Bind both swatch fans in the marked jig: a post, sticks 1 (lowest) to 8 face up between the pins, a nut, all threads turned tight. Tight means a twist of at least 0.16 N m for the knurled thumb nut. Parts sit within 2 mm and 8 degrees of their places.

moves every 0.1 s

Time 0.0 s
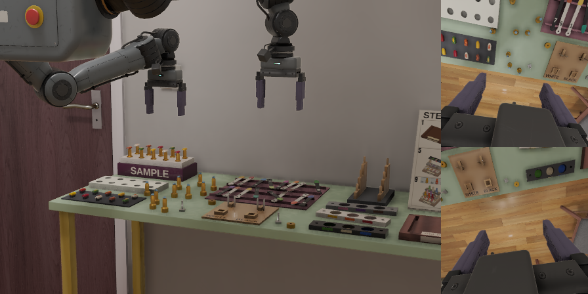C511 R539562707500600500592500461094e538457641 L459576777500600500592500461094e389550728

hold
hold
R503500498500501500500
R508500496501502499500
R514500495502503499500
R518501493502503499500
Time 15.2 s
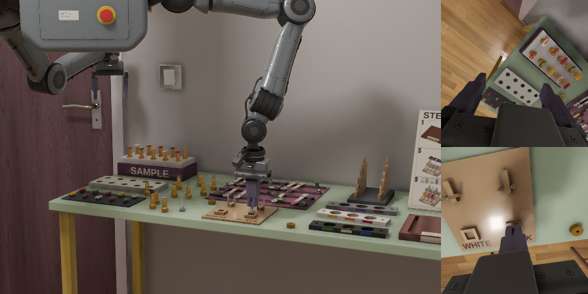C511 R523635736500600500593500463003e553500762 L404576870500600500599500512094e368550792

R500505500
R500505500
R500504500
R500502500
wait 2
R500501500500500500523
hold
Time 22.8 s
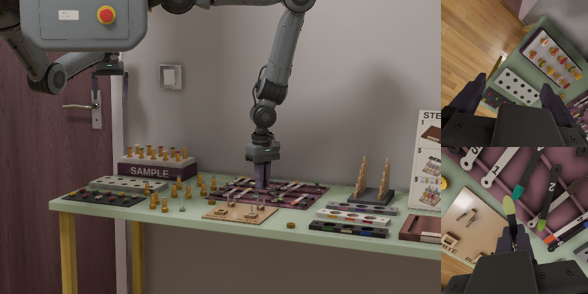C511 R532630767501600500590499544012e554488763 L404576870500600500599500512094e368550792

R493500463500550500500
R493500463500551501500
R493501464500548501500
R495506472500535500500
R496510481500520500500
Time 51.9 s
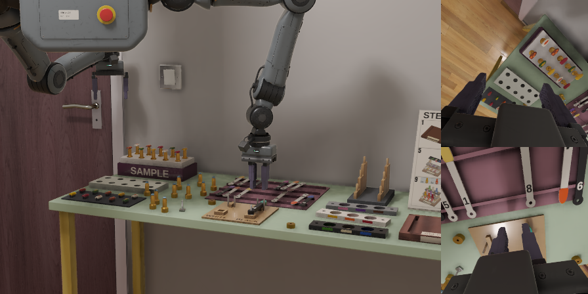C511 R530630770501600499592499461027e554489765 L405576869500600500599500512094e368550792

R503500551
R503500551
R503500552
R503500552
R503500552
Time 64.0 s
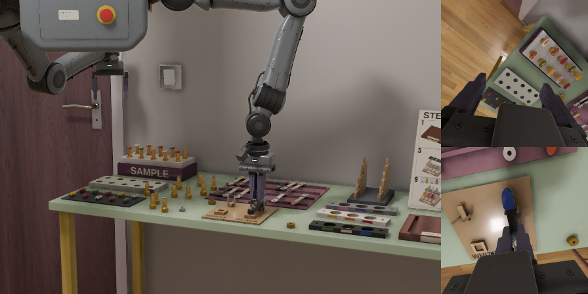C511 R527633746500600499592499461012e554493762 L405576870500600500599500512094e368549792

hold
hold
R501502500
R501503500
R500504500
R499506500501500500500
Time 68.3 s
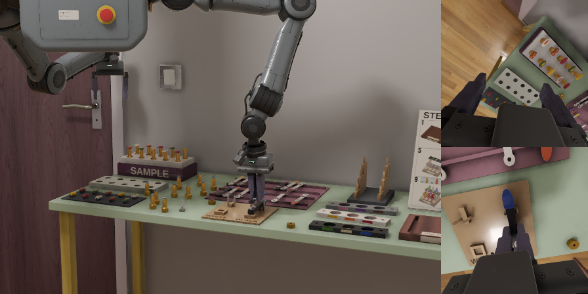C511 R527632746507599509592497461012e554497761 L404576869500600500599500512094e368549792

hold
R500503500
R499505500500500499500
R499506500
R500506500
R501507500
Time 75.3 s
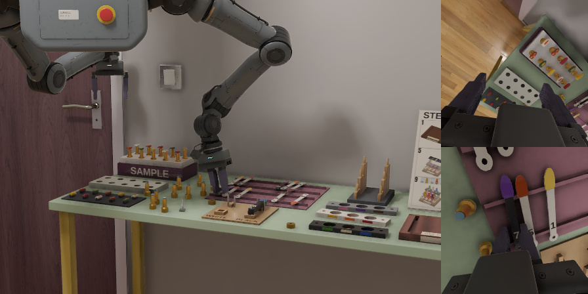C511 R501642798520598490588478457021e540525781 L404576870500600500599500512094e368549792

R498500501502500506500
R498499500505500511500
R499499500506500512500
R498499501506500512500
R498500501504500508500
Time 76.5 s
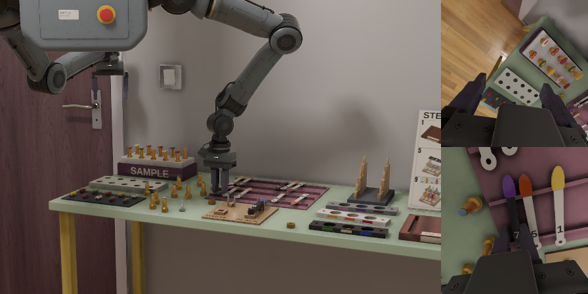C511 R500642798500600500590500456021e547516775 L404576870500600500599500512094e368549792

hold
hold
R500498500
R500488500500500500496
R502478497
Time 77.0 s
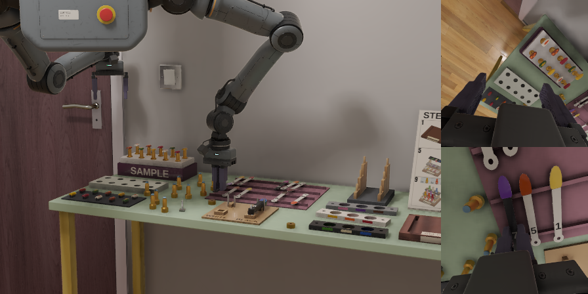C511 R500639798500600500590500456012e547514774 L404576869500600500599500512094e368549792

R509474484500499500500
R514476468500498500500
R519486457500498500500
R521496453500498500500
R521500451500498500500
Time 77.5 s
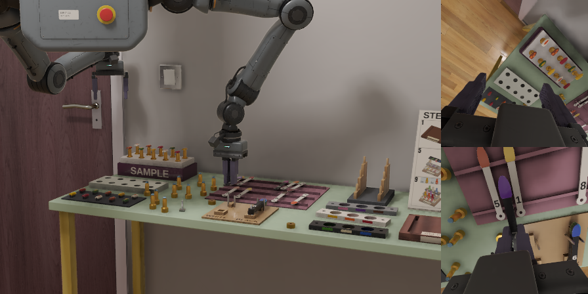C511 R510630778501600500591499459012e553499767 L405576869500600500599500512094e368549792

R521501450500498500500
R521501451500498500500
R522500451500498500500
R522500451500498500500
R521501453500498500500
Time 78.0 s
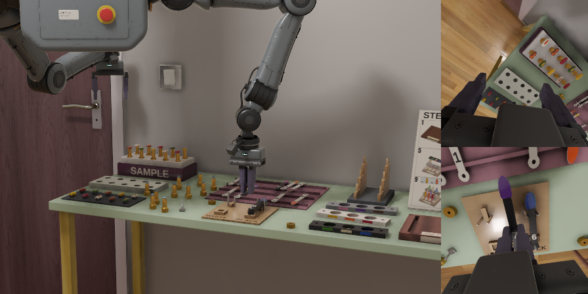C511 R522630750501600500593499463012e554492763 L405576869500600500599500512094e368549792

R515506465
R509510478
R504508490
hold
hold
hold
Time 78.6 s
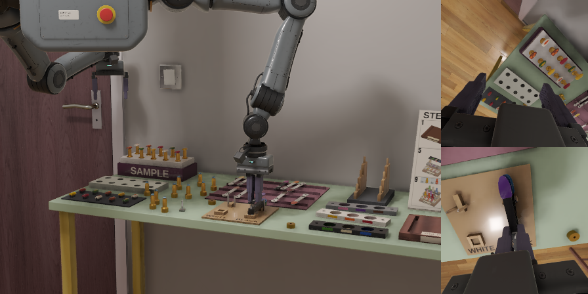C511 R525633742501600500593499463012e554495762 L405576870500600500599500512094e368549792

hold
R500501501
R501503501
R500504501
R500505500
R500507500
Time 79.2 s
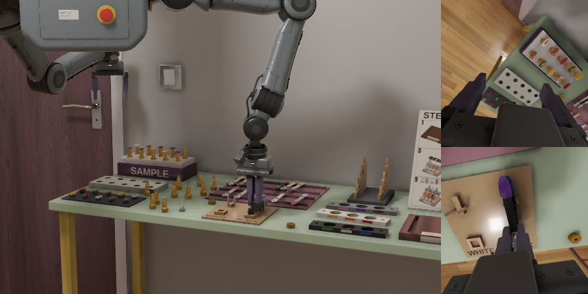C511 R525635742501600500593499463012e554497762 L404576870500600500599500512094e368549792

R500507500
R499505500
hold
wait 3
R499500500500500500510
R499500500500500500509
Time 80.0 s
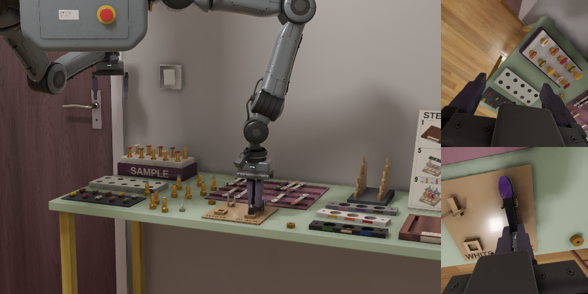C511 R525637742501600500593499463012e554499761 L405576869500600500599500512094e368549792

hold
hold
hold
hold
R501496500
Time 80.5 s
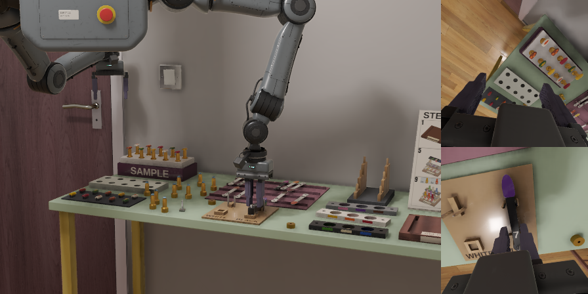C511 R525637742501600500593499463021e554499761 L405576870500600500599500512094e368549792

R501489500
R503485508
R507487522499500498500
R512492536499500497500
R515496546499500497500
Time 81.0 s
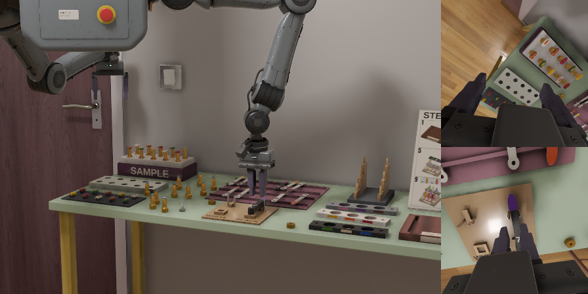C511 R527631749503600499593497463021e554490763 L405576869500600500599500512094e368549792

R517499551498500497500
R517500552498501496500
R517500552498501496500
R517500552498500496500
R517500552499500496500
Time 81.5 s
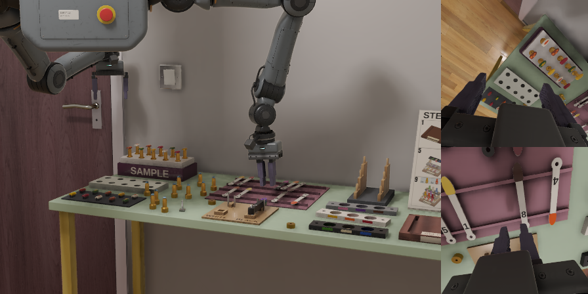C511 R538630780510599496592489463021e554491766 L405576869500600500599500512094e368549792

R517500551499500497500
R517500551498501496500
R517500552498501496500
R516501552499500496500e493524516
R517502551499500496500e490525522
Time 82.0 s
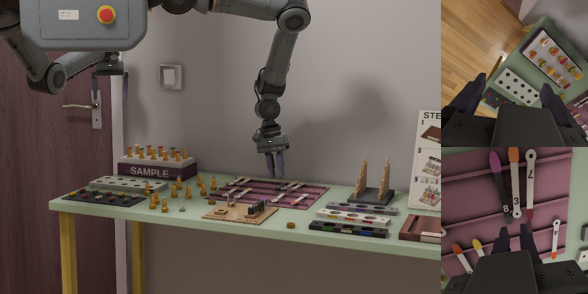C511 R548631809517598493591482462021e551502772 L404576870500600500599500512094e368549792

R514508541499500497500
R508517523499500497500
R503519508
hold
R501501500500500499500
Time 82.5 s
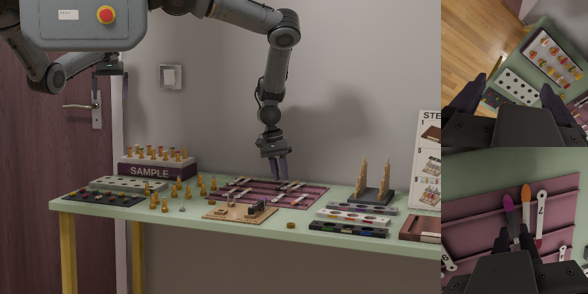C511 R552637821520598491590478462021e547512779 L404576869500600500599500512094e368549792

hold
hold
hold
R500506500
R499511500
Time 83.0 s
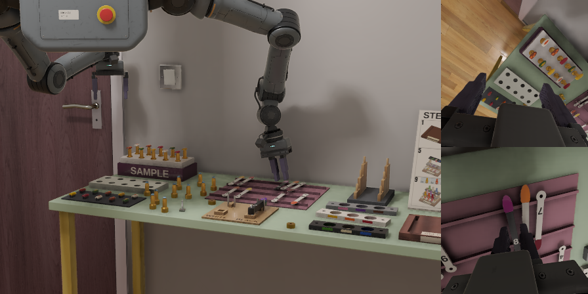C511 R552637821521597491590477462021e546513780 L405576870500600500599500512094e368549792

R498512500
R500510500
R499506500
R498502501500500501500
R498500501502500506500
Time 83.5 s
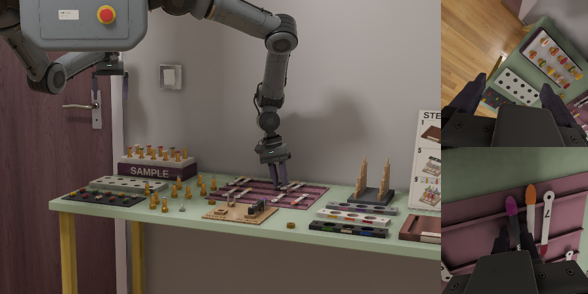C511 R551642821521597491590478462021e545516781 L405576869500600500599500512094e368549792

R497500501505500511500
R498500500506500513500
R498500500505500513500
R499499501504500508500
R500499501502500503500
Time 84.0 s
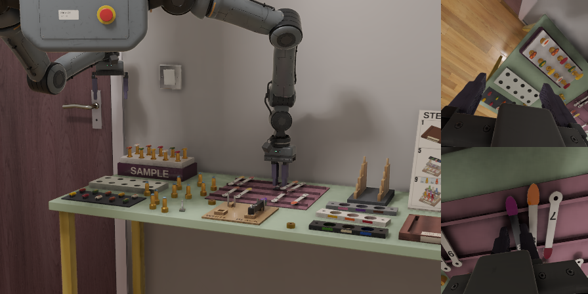C511 R550642822501600500592499461021e547512777 L405576869500600500599500512094e368549792

hold
hold
R500500500500500500488
hold
hold
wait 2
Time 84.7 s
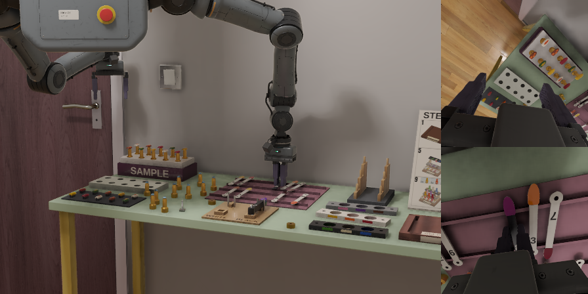C511 R550642821500600500592500461012e548512776 L404576870500600500599500512094e368549792

hold
R500495500
R500485500500500500496
R498477494
R495472481
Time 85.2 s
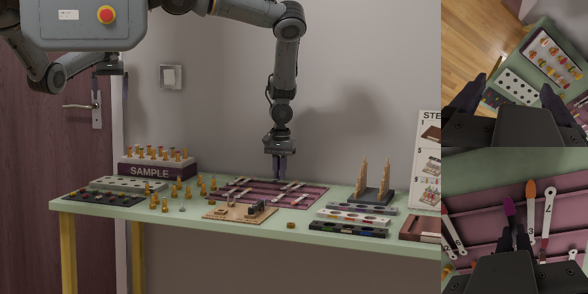C511 R549634819500600500592500461012e550507775 L405576870500600500599500512094e368549792

R491478467
R488490458
R486499454
R486500452
R487500452
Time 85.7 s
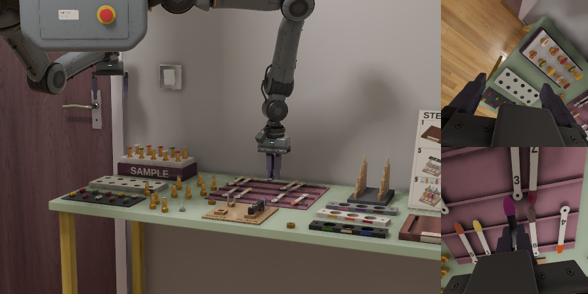C511 R543630798500600500592500461012e554492767 L404576869500600500599500512094e368549792

R486500453
R486500453
R486500452
R486501452
R486501453
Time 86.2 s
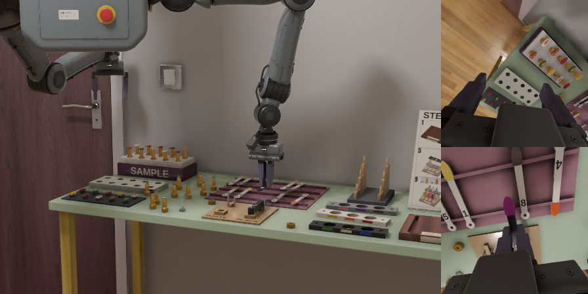C511 R534630769500600500592500461012e554487764 L404576869500600500599500512094e368549792

R486500454
R486500453
R489503460
R493509474
R496510487
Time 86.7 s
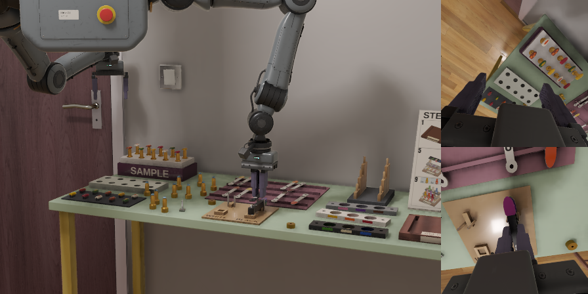C511 R528632749500600500592500461012e554491763 L405576869500600500599500512094e368549792

R498505495499500499500
hold
hold
hold
R500501500
R500503500
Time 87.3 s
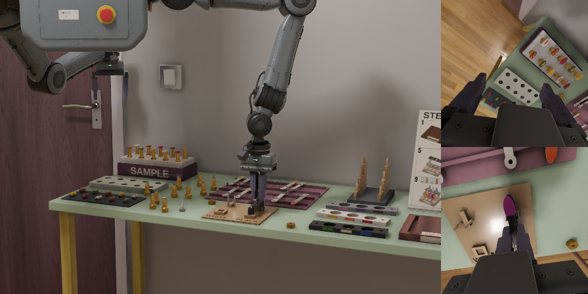C511 R528633748501600499592499461012e554493763 L405576870500600500599500512094e368549792

R500505500
R500505500
R500505500
R500505500
hold
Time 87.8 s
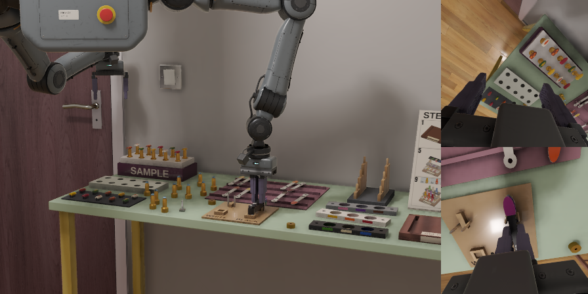C511 R528636748501600499592499461012e554496762 L404576870500600500599500512094e368549792

R500501500
hold
hold
R500500500500500500522
hold
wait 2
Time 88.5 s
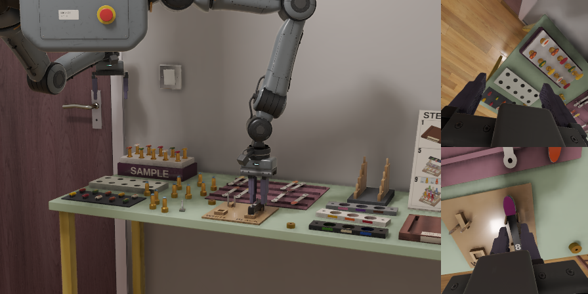C511 R528636748501600499592499461023e554496762 L405576869500600500599500512094e368549792

hold
hold
R500497500
R500490500
R503487495500491500500
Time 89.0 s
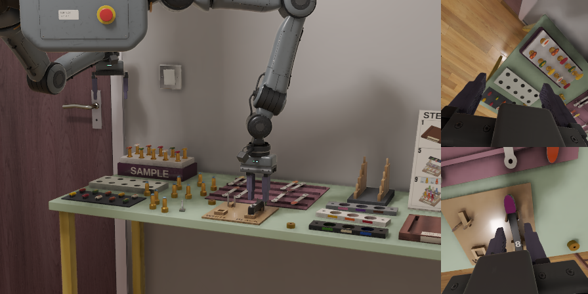C511 R528634748501600499592499461034e554494763 L404576869500600500599500512094e368549792

R509489487500476500500
R514492479500463500500
R518496472501455500500
R519499469501452500500
R519501469500452500500
